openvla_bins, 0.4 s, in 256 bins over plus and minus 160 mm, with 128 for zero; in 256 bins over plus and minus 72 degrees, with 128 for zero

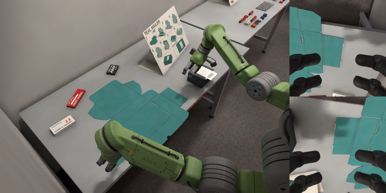R 238 -122 1103, -29 64 71, -56 49 -67, 47, tips 18 -31 131, 18 32 131, -18 32 131, -18 -32 131. L -109 224 795, -8 44 90, -62 68 -38, 47, tips 18 32 130, 18 -32 130, -18 -32 131, -18 32 131. Base. Camera 893, -2 -68 -73

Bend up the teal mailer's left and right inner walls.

128 128 128 128 128 128 95 128 128 128 128 128 128 128 128 128 128 128 128 127 128 128 128 128 128 95 128 128 128 128 128 128 128 128 128 128 128 128 163 177 118
